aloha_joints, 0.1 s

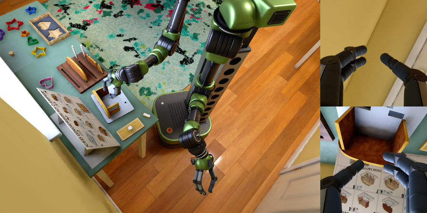R joints -45 18 93 126 91 94, 565 94 923, 45 10 -89, -58 79 -21, 33, tips 0 -26 145, 12 25 147, -12 25 147. L joints 59 -9 121 -52 -83 -29, 207 696 969, 14 92 -36, -93 0 -36, 24, tips 0 21 145, 12 -20 147, -12 -20 147. Torso joints 616. Base. Camera 493 748 1927, -17 -45 -88, -97 22 7
[1.030, -0.149, 2.111, -0.915, -1.441, -0.502, 0.19, 0.000, 0.021, 0.145, 0.012, -0.020, 0.147, -0.012, -0.020, 0.147, -0.794, 0.322, 1.630, 2.190, 1.589, 1.642, 0.26, 0.000, -0.026, 0.145, 0.012, 0.025, 0.147, -0.012, 0.025, 0.147, 0.616, 0.000, 0.000, 0.000]

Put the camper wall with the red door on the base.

[1.031, -0.149, 2.111, -0.915, -1.440, -0.503, 0.19, 0.000, 0.021, 0.145, 0.012, -0.020, 0.147, -0.012, -0.020, 0.147, -0.699, 0.348, 1.613, 2.198, 1.454, 1.240, 0.26, 0.000, -0.026, 0.145, 0.012, 0.024, 0.146, -0.012, 0.025, 0.147, 0.616, 0.000, 0.000, 0.000]
